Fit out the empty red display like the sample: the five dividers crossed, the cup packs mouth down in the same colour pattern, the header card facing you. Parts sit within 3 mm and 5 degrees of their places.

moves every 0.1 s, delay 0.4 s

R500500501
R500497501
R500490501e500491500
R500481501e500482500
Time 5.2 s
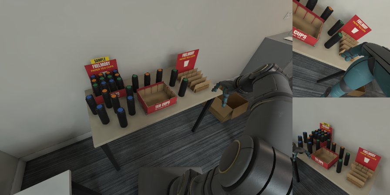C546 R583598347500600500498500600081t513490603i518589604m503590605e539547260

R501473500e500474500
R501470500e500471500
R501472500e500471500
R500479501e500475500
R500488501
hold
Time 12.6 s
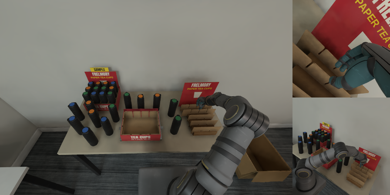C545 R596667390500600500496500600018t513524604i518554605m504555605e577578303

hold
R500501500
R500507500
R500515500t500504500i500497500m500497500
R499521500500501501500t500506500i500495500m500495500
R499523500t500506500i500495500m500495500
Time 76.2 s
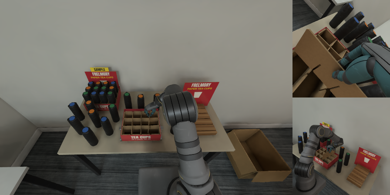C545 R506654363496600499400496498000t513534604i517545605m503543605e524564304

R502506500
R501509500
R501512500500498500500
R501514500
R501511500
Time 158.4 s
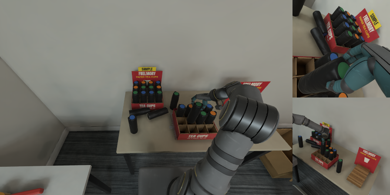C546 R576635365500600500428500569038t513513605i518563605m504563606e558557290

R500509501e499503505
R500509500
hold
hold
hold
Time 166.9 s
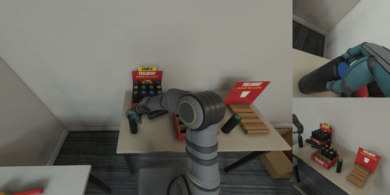C546 R479657357500600500412500548038t513513604i518563605m504564605e535559297

R556469480499504500500t501512498i499493499m500495499
R563479477499504500500t501514498i499492499
R567487476499505500500t501516497i499491498m500494498
R568490476500505500500
R568492476500505500500t501517497i500489498m500492498
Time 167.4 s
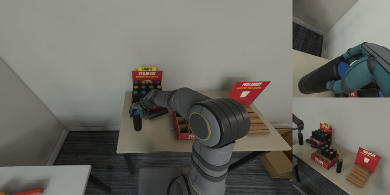C546 R491640353500600500414500550038t513513604i518563605m504564605e538551281

R568492476500504500500
R569492477499504500500
R569492479499504499500
R570492480499505499500
R570491482499505499500
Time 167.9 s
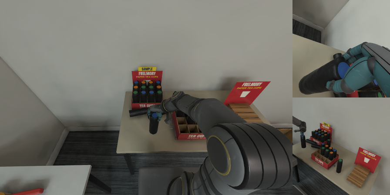C546 R517636344499600500417499556037t513513604i518562605m503563605e540548266

R571491484500505500500
R572491487500504500500
R573492491500504500500
R573492495499504499500
R572492501499505499500
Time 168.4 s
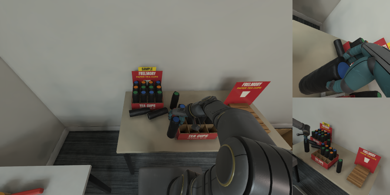C546 R544632336499600500421499561037t513513604i518562605m503563605e540548260

R571492508499505499500
R568493519500505500500
R562495529500504500500
R550502538
R537510541500502499500
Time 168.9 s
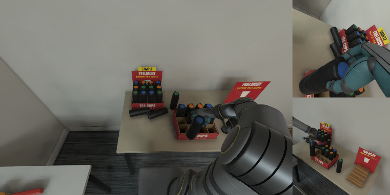C546 R575629336499600500425500566037t513513604i518562605m503563605e547548269

R522517533
R510520521
R503516509
Rt501515498i499491499m501494499
R500504501t500512498i499493499m501495499
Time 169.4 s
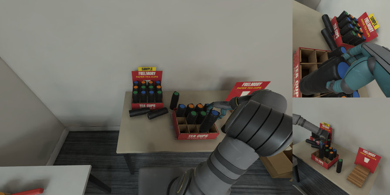C546 R592631349499600499427500568037t513513604i518562605m503563605e558555285

hold
hold
hold
hold
hold
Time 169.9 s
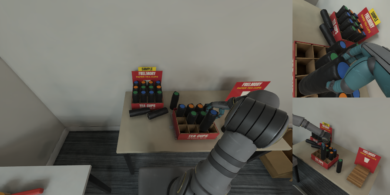C546 R592634350500600500427500569038t513513604i518562605m504563606e560556288

hold
R499500500
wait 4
R500501502
R499502504
R499505504
R499508503
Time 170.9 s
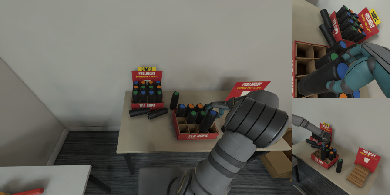C546 R592635350500600500427500569037t513513604i518562605m504563606e560556287

R500509501
R500508500
R500506500
hold
hold
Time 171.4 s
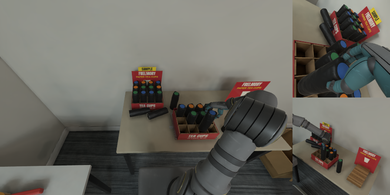C546 R592637351500600500427500569037t513513604i518562605m504563606e560557288

hold
hold
R500505500
R500511500501500500500
R500524499
R500535498502500500500e507508512
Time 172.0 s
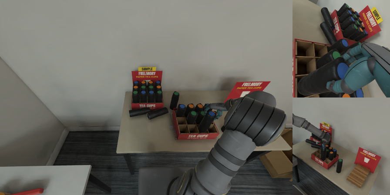C546 R592638351500600500427500569037t513513604i518562605m504563606e561557289

R501539498
R500537499
R500529499
R500521500t501509499i500495499m500496499
R500513500t500503500i500498500m500499500
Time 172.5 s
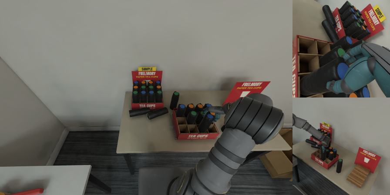C546 R592648351499600502427499568037t513513604i518562605m504563606e563559292

Rt500499500i500501500m500501500
Rt500499500i500502500
Rt500498500i500502500m500502500
Rt500498500i500502500m500503500
Rt500496500i500504500m500504500
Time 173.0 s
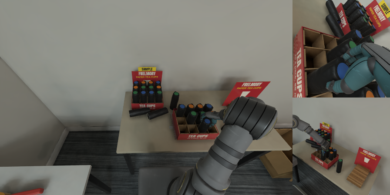C546 R592657350500600502427498569039t513512605i518562606m504564606e565563295

Rt500497500i500505500m500504500
Rt500499500
Rt500501500
hold
hold
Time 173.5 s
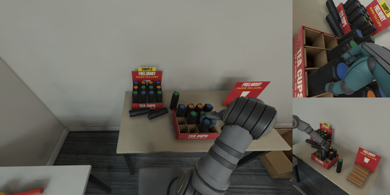C546 R592657350500600502427498569049t513508605i518568606m504569606e565563295

R500491500t500495500i500506500m500506500
R500481500t500492500i500508500m500508500
R500463500
R500450500i500504500
R500450500
R500459500
R500475500
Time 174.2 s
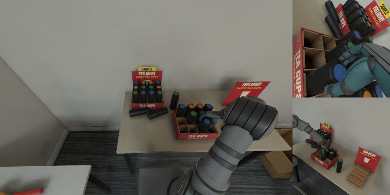C546 R592652350500600502427498569061t513503605i518576606m503576606e564561293

hold
hold
hold
hold
R500500501
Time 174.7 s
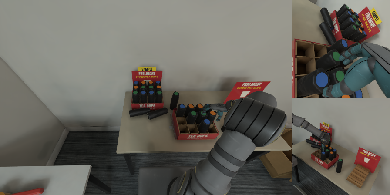C546 R592637350500600502427498569064t513501605i518578606m503577606e560557288

R497500507502501500500
R488501520505501499500
R474501540510503499500
R457500560515505498500
R439498576519508499500e489499503
R421495581520512500500e487498502
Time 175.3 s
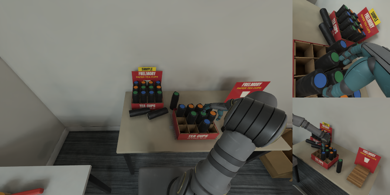C546 R591637352500600504428497569064t513501605i518578606m503577606e560557288

R406493577518515501500e485497501
R396492564514517503500e483496501
R392494545509518504500e482496500
R395497524504518504500e482496499
R405501505499517503500e484496498
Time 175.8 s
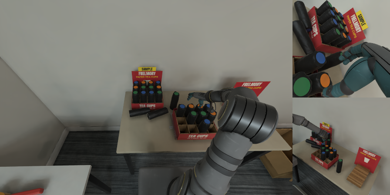C546 R563636383503596528437480575064t513501605i518578606m503577606e555556290

R420504491495514501500e486497496
R440505485494510500500e489497497
R460504486495507500500e493498498
R478502491
R491501495
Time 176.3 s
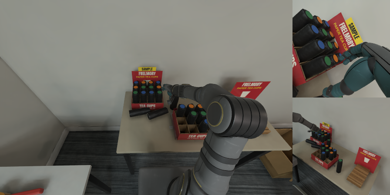C546 R525636390506595529457476587064t513501605i518578606m503577606e549555290

hold
hold
hold
hold
hold
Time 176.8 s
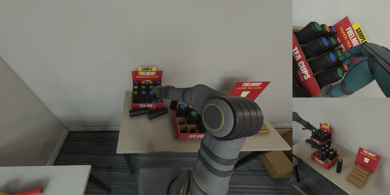C546 R518636387508596526461479590064t513501605i518578606m503577606e547554289

hold
R502500500
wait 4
R500507500
R500517500499500500500
R500532499
R500544500
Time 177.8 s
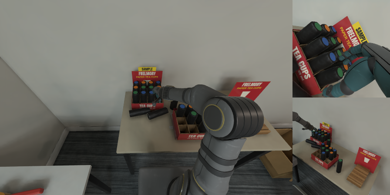C546 R518637386508596526461479590064t513501605i518578606m503577606e547554289

R500552501
R499556502
R498558501
R499556501
R499546500e523541525
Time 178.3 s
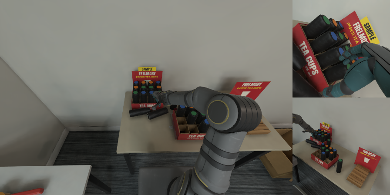C546 R518652386508597524461481590064t513501605i518578606m503577606e556560297

R500534500501500500500e516532517
R500520500
hold
hold
hold
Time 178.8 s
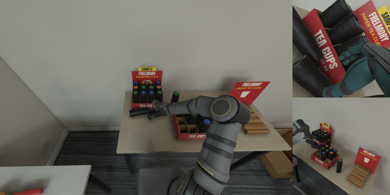C546 R518671386508597525461480590064t513501605i518578606m503577606e567577309

R501500500
hold
R501501500
R501506502
R502512504
R503521506
R504529508
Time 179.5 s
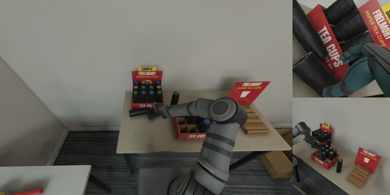C546 R518672386508596525461480590064t513501605i518578606m503577606e568579310

R504532508
R503532508t500502500i500499500m500497500
R502527507t500505500i500496500m500495500
R502523506e504523507
R502515504t500505500i500496500m500495500
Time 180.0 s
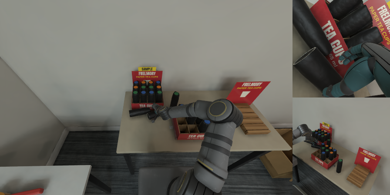C546 R519681389508596525461480590064t513501605i518578606m503577606e569587314

Rt500504500i500496500m500495500
Rt500504500i500496500m500495500
Rt500504500i500496500m500495500
Rt500499500i500496500m500499500
Ri500496500
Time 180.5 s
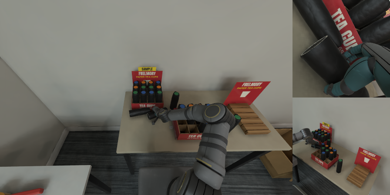C546 R519689391508596525461480590052t513507605i518572606m504570606e570595317

Ri500495500m500500499
Rt500501500i500500499m500499499
Rt500510499i500496499m500496499
Rt501519498i500491499m500494499
Rt501524497i499487499m500492499
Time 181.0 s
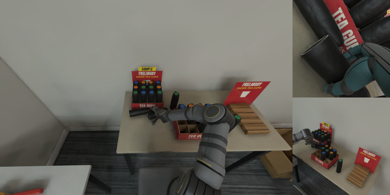C546 R519689391508596525461480590050t513506605i518567606m504569605e570595317

Rt501522497i499487498
Rt501523496i499484497m500489498
Rt501522496
R500499500
hold
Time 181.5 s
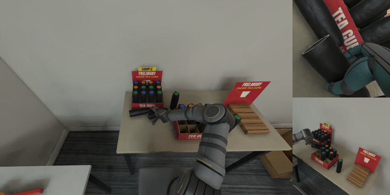C546 R519689391508596525461480590045t513510604i517567605m503568605e570595317

hold
R498497495499499500500
R496495489498499499500
R493493481495500498500
R491493474493500497500
R489494470490500496500
R488496468489500495500e478474498
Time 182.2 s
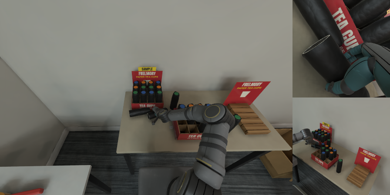C546 R519689390508597525460480590044t513510604i517566605m503566605e570594317

R488500469489500495500e479480499
R489503472490500496500
R491505476493500497500
R493506481t500517498i500489499m500493499
R496505488498500499500t500506500i500496500m500498500
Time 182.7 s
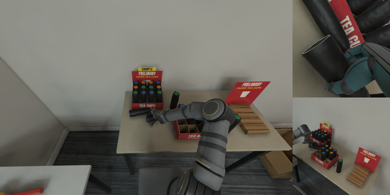C546 R515687378513598513460493591044t513510604i517566605m503566605e563584316

Rt500499500i500501500m500501500
Rt500499500i500501500m500501500
Rt500499500i500502500m500502500
Rt500499500i500502500m500502500
Rt500496500i500506500m500506500
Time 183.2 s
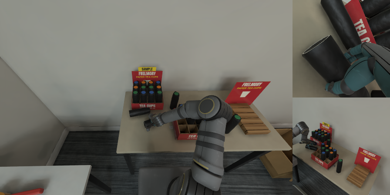C546 R512689371516599507460500591046t513509605i517566606m503567606e560583316

Rt500492500i500510500m500509500
Rt500494500i500508500
Rt500497500
hold
Rt500501500
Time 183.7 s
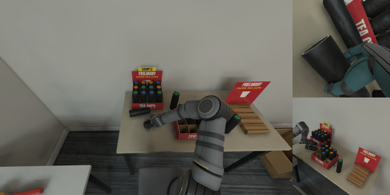C546 R512689371516599507460500591058t513503605i517573606m503574606e560583316

hold
hold
R506499502499500501500
R513499505499500503500
R522499510498500506500
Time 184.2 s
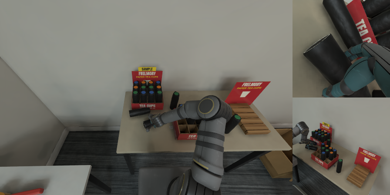C546 R512689371516599507460500591065t513501605i517578606m503578606e560583316

R529500513497500508500
R534500515496500509500
R535499515496500509500t500502500i500498500m500498500
R531499513496499508500t500504500i500496500m500495500
R525499511497499507500
